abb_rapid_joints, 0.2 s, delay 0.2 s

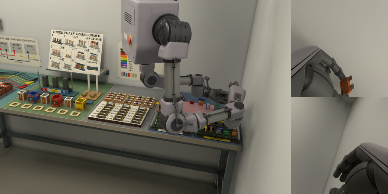R joints -7 10 104 121 -55 -84, 445 -59 277, 41 88 -25, 29 13 95, 20, tips 15 29 124, 22 64 126, 5 65 125, -11 40 66, -27 37 60. L joints 3 -3 85 93 -57 29, 498 1 220, 1 -92 39, -91 16 39, 13, tips 13 -26 124, 22 -64 126, 5 -44 66, -12 -42 59, -27 -39 53. Torso joints 608. Base. Camera -386 -1199 844, 28 86 -42, 95 -30 3
T_ROB_R: MoveAbsJ [-6.5,9.8,103.7,121.4,-54.8,-84.3], vmax, fine, tool0;
T_ROB_R: g_MoveTo 20.1;
T_ROB_R: Set_thumb [15.1,29.3,124.4];
T_ROB_R: Set_index [22.0,64.3,125.8];
T_ROB_R: Set_middle [5.0,64.5,125.4];
T_ROB_R: Set_ring [-11.3,39.9,65.8];
T_ROB_R: Set_little [-27.0,37.4,59.7];
T_ROB_L: MoveAbsJ [3.3,-3.5,85.1,92.9,-56.6,28.6], vmax, fine, tool0;
T_ROB_L: g_MoveTo 13.3;
T_ROB_L: Set_thumb [13.4,-26.0,123.8];
T_ROB_L: Set_index [22.0,-64.3,125.5];
T_ROB_L: Set_middle [5.0,-44.2,66.1];
T_ROB_L: Set_ring [-11.7,-42.2,58.7];
T_ROB_L: Set_little [-27.4,-38.9,53.5];
Set_torso [607.5];
Set_base [0.0,0.0,0.0];

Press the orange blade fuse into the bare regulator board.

T_ROB_R: MoveAbsJ [-4.7,6.7,98.0,128.8,-56.2,-90.6], vmax, fine, tool0;
T_ROB_R: Set_thumb [15.3,29.3,124.7];
T_ROB_R: Set_index [21.9,64.3,125.8];
T_ROB_R: Set_middle [5.0,64.7,125.5];
T_ROB_R: Set_ring [-11.3,39.9,65.9];
T_ROB_R: Set_little [-27.3,37.3,59.1];
T_ROB_L: MoveAbsJ [3.5,-3.9,83.2,104.8,-59.6,34.9], vmax, fine, tool0;
T_ROB_L: g_MoveTo 0.0;
T_ROB_L: Set_thumb [14.2,-30.0,123.0];
T_ROB_L: Set_index [22.0,-59.2,123.7];
T_ROB_L: Set_middle [5.0,-44.2,66.2];
T_ROB_L: Set_ring [-11.5,-41.8,58.1];
T_ROB_L: Set_little [-27.6,-38.8,53.6];
Set_base [0.0,0.2,0.0];
